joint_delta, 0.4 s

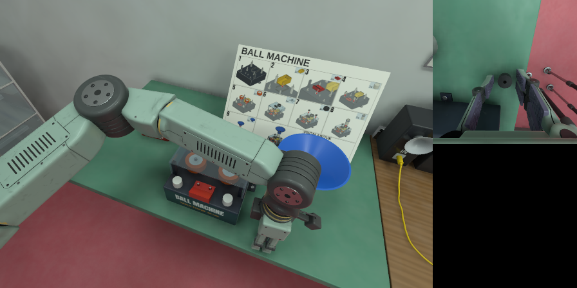R joints 37 106 94 88 73 87 -14, 307 -553 23, 0 0 -100, -94 34 0, 44. Torso joints 544. Base. Camera 131 -409 556, 66 -7 -75, -8 -100 3

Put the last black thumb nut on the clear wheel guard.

R500500500500500500500460 B500500500
